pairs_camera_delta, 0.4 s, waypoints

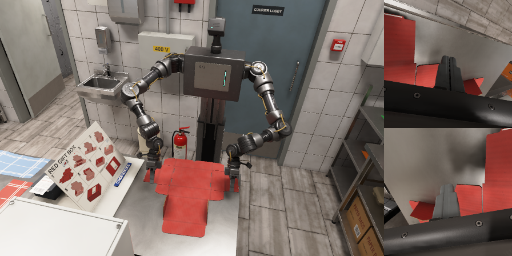R -216 287 1317, -8 99 8, 7 -8 99, 0. L 209 324 1291, -8 99 7, -6 7 -100, 0. Base. Camera 1930, 4 -82 -57

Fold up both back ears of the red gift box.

R: position x=-2 y=+28 z=+27 rotation rx=+0.1 ry=+0.5 rz=+0.5 | L: position x=-17 y=+30 z=+22 rotation rx=+0.5 ry=+0.9 rz=+0.5 grip=+5 | base forward=+0 left=+0 turn_left=+0.0
